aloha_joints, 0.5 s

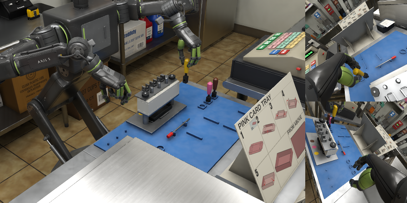R joints 106 74 -89 120 94 -66 14, 430 -250 220, 0 1 -100, 83 56 0, 37, tips 15 21 124, 24 73 125, 6 73 126, -10 40 66, -22 39 59. L joints 98 40 -77 113 67 -88 73, 493 104 240, 2 -9 -100, -100 0 -2, 16, tips 15 -30 124, 24 -60 125, 6 -61 125, -10 -42 57, -22 -42 51. Torso joints 382. Base. Camera 1179 -1021 908, -51 67 -55, 79 61 0
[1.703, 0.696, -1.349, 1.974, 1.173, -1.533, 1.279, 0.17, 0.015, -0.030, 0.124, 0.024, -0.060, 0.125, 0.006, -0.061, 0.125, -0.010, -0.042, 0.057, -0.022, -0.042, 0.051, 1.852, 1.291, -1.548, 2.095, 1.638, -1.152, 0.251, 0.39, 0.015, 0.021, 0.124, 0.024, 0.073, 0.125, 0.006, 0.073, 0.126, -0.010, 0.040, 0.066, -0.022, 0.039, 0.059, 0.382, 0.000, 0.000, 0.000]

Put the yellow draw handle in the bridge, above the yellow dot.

[1.815, 0.465, -1.304, 2.054, 1.250, -1.662, 1.595, 0.01, 0.016, -0.043, 0.120, 0.023, -0.054, 0.123, 0.006, -0.055, 0.122, -0.011, -0.042, 0.057, -0.021, -0.041, 0.051, 1.852, 1.291, -1.548, 2.095, 1.639, -1.152, 0.250, 0.39, 0.015, 0.020, 0.124, 0.024, 0.073, 0.125, 0.006, 0.074, 0.126, -0.010, 0.040, 0.066, -0.021, 0.039, 0.059, 0.381, 0.000, 0.000, 0.000]
